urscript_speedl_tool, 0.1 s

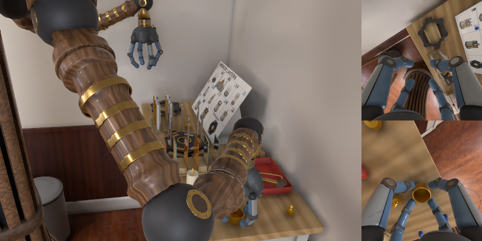R 189 663 720, -1 100 0, -91 0 -42, 58, tips 0 -38 179, 38 0 179, 0 39 179, -39 0 179. L -160 411 1460, 0 100 0, 89 0 45, 66, tips 0 43 179, 42 0 179, 0 -42 179, -42 0 179. Camera 694, 1 44 90, 100 -3 0

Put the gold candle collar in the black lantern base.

speedl(in_tool([0.000, 0.000, 0.000, 0.00, 0.00, 0.00]), a=5) # right
rq_move(191) # right
set_thumb([0.000, 0.018, 0.000]) # right
set_index([-0.020, 0.000, 0.000]) # right
set_middle([0.000, -0.018, 0.000]) # right
set_ring([0.018, 0.000, 0.000]) # right
speedl(in_tool([0.000, 0.000, 0.000, 0.00, 0.00, 0.00]), a=5) # left
rq_move(169) # left
set_thumb([0.000, 0.000, 0.000]) # left
set_index([0.000, 0.000, 0.000]) # left
set_middle([0.000, 0.000, 0.000]) # left
set_ring([0.000, 0.000, 0.000]) # left
